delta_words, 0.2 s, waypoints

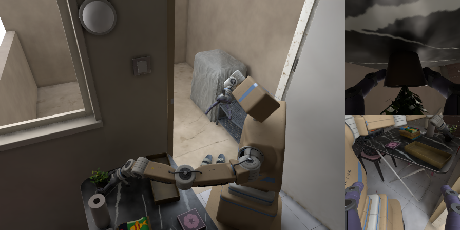R 280 855 1135, -39 47 -79, -87 10 49, 126, tips 0 -74 146, 0 74 147. L -354 1040 778, -74 66 10, -14 0 -99, 55, tips 0 40 146, 0 -32 146. Camera 1742, 1 60 80, 100 -1 0

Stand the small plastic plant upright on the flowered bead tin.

R left 1 tipleft 1 L up 30 cw 1 close 15t500489499i500515497
